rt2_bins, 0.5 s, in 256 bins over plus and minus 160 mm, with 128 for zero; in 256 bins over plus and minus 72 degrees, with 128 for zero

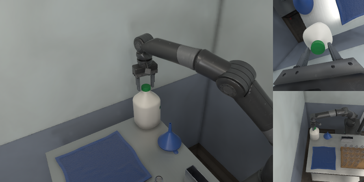R 615 337 227, 0 1 -100, 12 99 1, 62. Camera -164 772 828, 73 -36 -57, -48 -88 -6

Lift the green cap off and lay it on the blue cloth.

0 128 128 128 128 128 128 245
